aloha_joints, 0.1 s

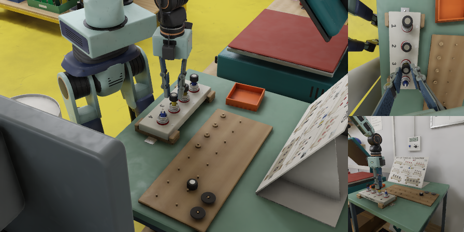R joints 26 22 25 121 -14 39 -119, 430 -26 106, 0 1 -100, 79 61 1, 26. Torso joints 442. Base. Camera 1208 -640 771, -62 49 -61, 63 78 -1
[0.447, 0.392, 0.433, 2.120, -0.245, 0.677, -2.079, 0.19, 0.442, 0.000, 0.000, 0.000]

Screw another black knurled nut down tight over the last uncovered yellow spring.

[0.336, 0.379, 0.309, 2.117, -0.178, 0.673, -1.621, 0.15, 0.442, 0.000, 0.000, 0.000]
